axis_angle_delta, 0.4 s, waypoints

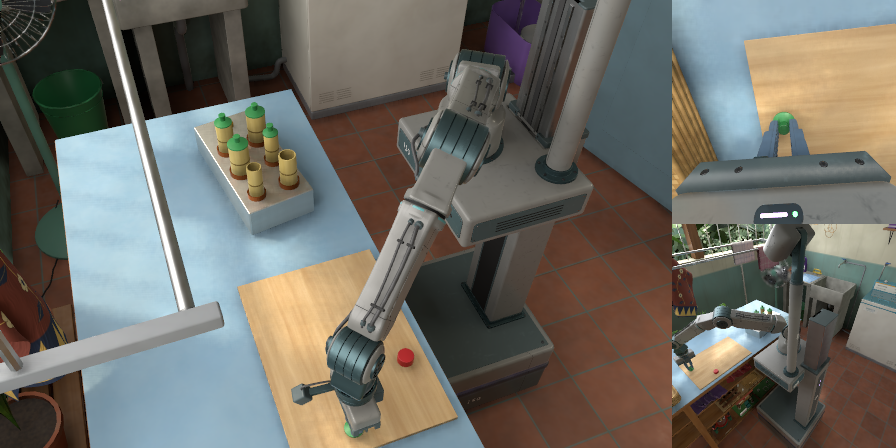R 512 488 842, -1 0 -100, 0 -100 0, 15. Base. Camera 712 947 1896, -23 -63 -74, -94 34 0

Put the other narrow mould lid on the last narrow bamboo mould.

position: 0.1 -1.5 1.4; gripper: 0.0
base: 0.0 0.0 0.0
